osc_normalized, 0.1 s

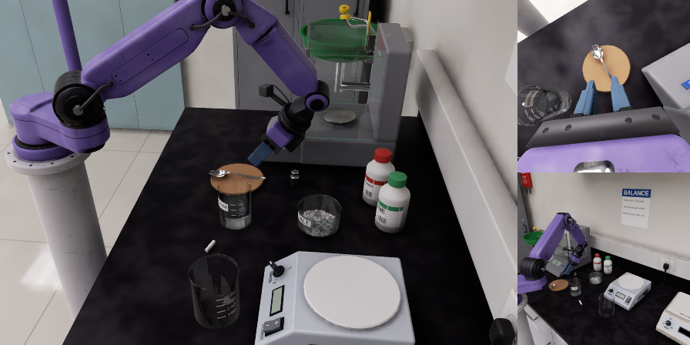R 408 149 91, -57 20 -80, 34 94 0, 28. Camera 515 -806 686, -9 83 -56, 99 11 -1

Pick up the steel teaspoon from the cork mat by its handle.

[-0.033, 0.033, -0.025, -0.004, -0.012, 0.164, 0.41]
